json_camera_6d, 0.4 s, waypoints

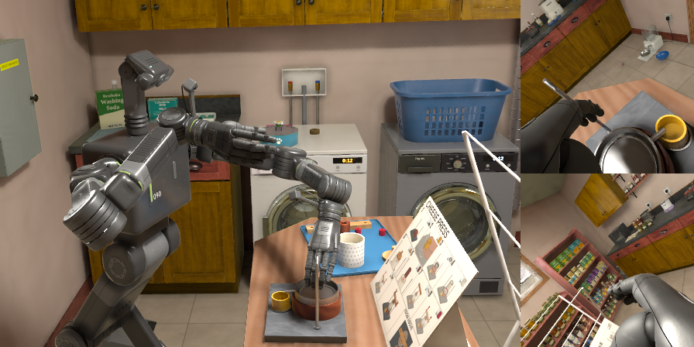R 12 -81 1322, 98 6 19, 17 28 -95, 96, tips 15 -12 123, 21 106 124, 4 106 125, -13 107 122, -28 104 102. L 142 256 1547, -5 94 33, 28 -31 91, 96, tips 15 21 118, 21 -114 119, 4 -115 121, -12 -115 117, -28 -110 98. Base. Camera 874, -3 -95 -32
{"right": {"position": [0.012, -0.081, 1.322], "rotation": [0.114, -0.958, -0.262, 0.170, 0.278, -0.945], "gripper": 0.096, "thumb": [0.015, -0.012, 0.123], "index": [0.021, 0.106, 0.124], "middle": [0.004, 0.106, 0.125], "ring": [-0.013, 0.107, 0.122], "little": [-0.028, 0.104, 0.102]}, "left": {"position": [0.142, 0.256, 1.547], "rotation": [-0.960, -0.136, 0.244, 0.275, -0.306, 0.911], "gripper": 0.096, "thumb": [0.015, 0.021, 0.118], "index": [0.021, -0.114, 0.119], "middle": [0.004, -0.115, 0.121], "ring": [-0.012, -0.115, 0.117], "little": [-0.028, -0.110, 0.098]}, "base": [0.000, 0.000, 0.000]}

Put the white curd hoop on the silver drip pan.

{"right": {"position": [0.013, -0.081, 1.322], "rotation": [0.114, -0.959, -0.260, 0.170, 0.277, -0.946], "gripper": 0.096, "thumb": [0.015, -0.012, 0.123], "index": [0.021, 0.106, 0.124], "middle": [0.004, 0.106, 0.125], "ring": [-0.013, 0.107, 0.122], "little": [-0.028, 0.104, 0.102]}, "left": {"position": [0.176, 0.205, 1.566], "rotation": [-0.987, -0.149, -0.057, -0.019, -0.244, 0.970], "gripper": 0.096, "thumb": [0.015, 0.021, 0.118], "index": [0.021, -0.114, 0.119], "middle": [0.004, -0.115, 0.121], "ring": [-0.012, -0.115, 0.117], "little": [-0.028, -0.112, 0.096]}, "base": [0.000, 0.000, 0.000]}
